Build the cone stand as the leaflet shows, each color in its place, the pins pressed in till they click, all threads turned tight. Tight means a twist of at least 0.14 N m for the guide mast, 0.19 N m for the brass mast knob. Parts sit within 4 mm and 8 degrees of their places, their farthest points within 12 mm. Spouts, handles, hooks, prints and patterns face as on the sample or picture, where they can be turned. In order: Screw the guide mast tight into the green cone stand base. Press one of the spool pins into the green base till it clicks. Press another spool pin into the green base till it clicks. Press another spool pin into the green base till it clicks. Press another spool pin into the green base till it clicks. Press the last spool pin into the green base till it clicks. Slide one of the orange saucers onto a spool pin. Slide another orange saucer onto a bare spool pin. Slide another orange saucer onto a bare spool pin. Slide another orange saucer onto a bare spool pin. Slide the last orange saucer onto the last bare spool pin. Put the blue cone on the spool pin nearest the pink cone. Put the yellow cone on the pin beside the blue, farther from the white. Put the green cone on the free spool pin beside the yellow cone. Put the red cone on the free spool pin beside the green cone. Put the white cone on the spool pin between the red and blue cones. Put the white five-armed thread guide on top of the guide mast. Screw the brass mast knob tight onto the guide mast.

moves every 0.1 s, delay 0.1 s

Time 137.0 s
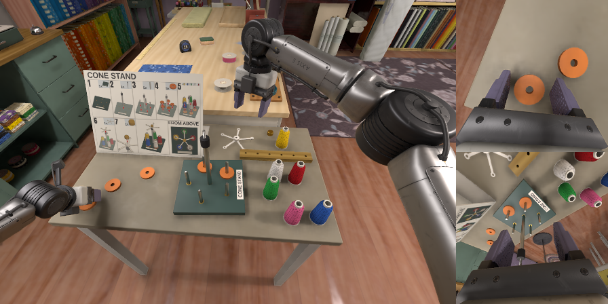C547 R513589370492599488583500445066e569559315 L381652336490585552598500520066e377585236 E480547

hold
hold
L500500500500499500480
hold
L500500500500500500500
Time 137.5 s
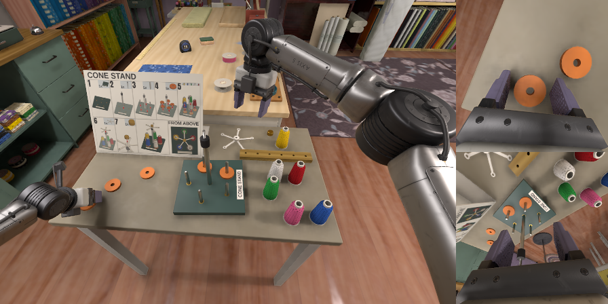C547 R513589370492599488583500445066e569559315 L381653336489585552598500520066e377585236 E480547

hold
hold
hold
hold
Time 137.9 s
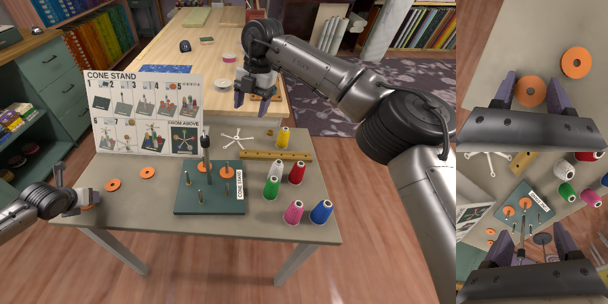C547 R513589370492599488583500445066e569559315 L381653336489585552598500520050e377585236 E480547

hold
L501495500500500500495
L501488500
L510481500
L525479500e500486501
